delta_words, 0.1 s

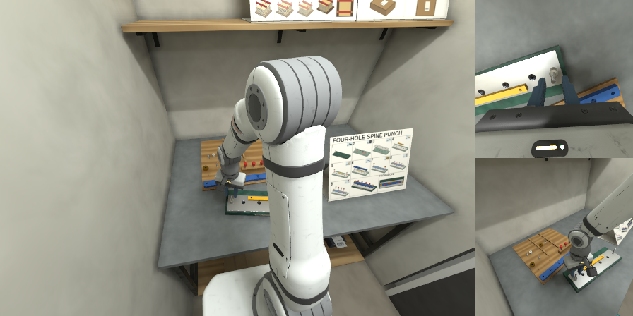R -26 601 438, 0 100 0, -97 1 25, 28. Base. Camera 692, 0 67 74, 100 0 0

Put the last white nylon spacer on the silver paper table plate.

R left 8 up 18 away 22 ccw 5 B500500500
